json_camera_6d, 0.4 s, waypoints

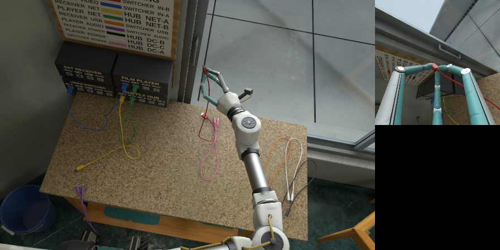R 75 -186 1192, -41 -69 59, -4 66 75, 13, tips 0 -22 200, 8 3 200, -7 4 200. Base. Camera 1419, 8 -44 -89
{"arm": {"position": [0.075, -0.186, 1.192], "rotation": [0.910, -0.285, 0.301, -0.040, 0.662, 0.748], "gripper": 0.013, "thumb": [0.000, -0.022, 0.200], "index": [0.008, 0.003, 0.200], "middle": [-0.007, 0.004, 0.200]}, "base": [0.000, 0.000, 0.000]}

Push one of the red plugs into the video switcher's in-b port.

{"arm": {"position": [0.089, -0.212, 1.098], "rotation": [0.919, -0.273, 0.284, -0.088, 0.561, 0.823], "gripper": 0.009, "thumb": [0.000, -0.022, 0.200], "index": [-0.005, 0.001, 0.196], "middle": [0.005, 0.003, 0.196]}, "base": [0.000, 0.000, 0.000]}
